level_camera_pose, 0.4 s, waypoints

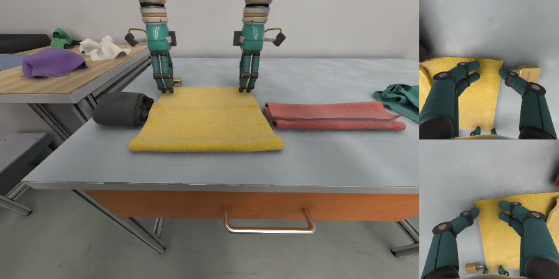R 107 172 440, -1 100 -3, 0 -3 -100, 33, tips 0 -26 145, 12 25 146, -12 25 146. L -128 172 436, 1 100 -3, -1 3 100, 33, tips 0 26 145, 12 -25 147, -12 -24 147. Base. Head 0 43. Camera 350, 0 68 73, 100 0 0
R527543360499600497500497400033t500500500i500500500m500500500 L468543359501600497499503600033t500500500i500500500m500500500 B500500500 E500500

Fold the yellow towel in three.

R527545360499600497500497400034 L468545359501600497499503600033i500499500 E500499
